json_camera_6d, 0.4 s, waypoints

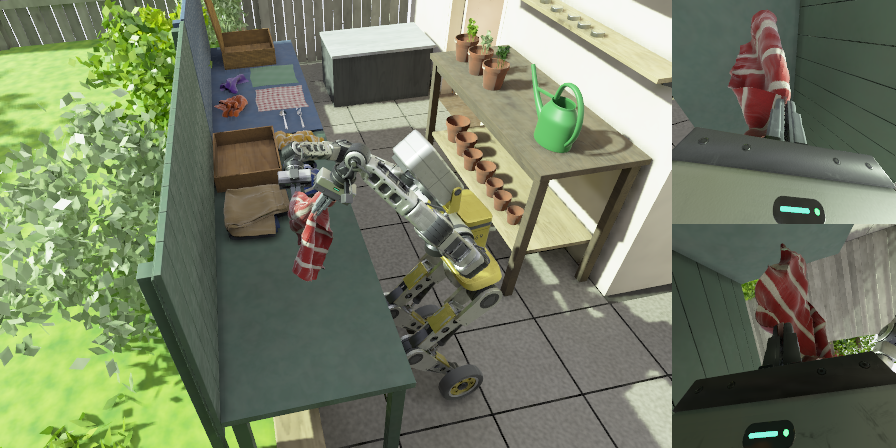R -130 -66 1607, 11 91 -41, 99 -9 6, 2. L -53 -41 1363, -52 64 57, -85 -42 -31, 3. Base. Camera 2112, -3 -75 -66
{"right": {"position": [-0.130, -0.066, 1.607], "rotation": [-0.016, 0.412, 0.911, 0.994, -0.093, 0.060], "gripper": 0.002}, "left": {"position": [-0.053, -0.041, 1.363], "rotation": [-0.044, 0.643, -0.764, -0.851, -0.425, -0.308], "gripper": 0.003}, "base": [0.000, 0.000, 0.000]}

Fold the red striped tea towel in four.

{"right": {"position": [-0.132, -0.130, 1.604], "rotation": [-0.017, 0.404, 0.914, 0.994, -0.091, 0.059], "gripper": 0.000}, "left": {"position": [-0.054, -0.040, 1.363], "rotation": [-0.041, 0.646, -0.762, -0.852, -0.421, -0.311], "gripper": 0.005}, "base": [0.000, 0.000, -0.001]}
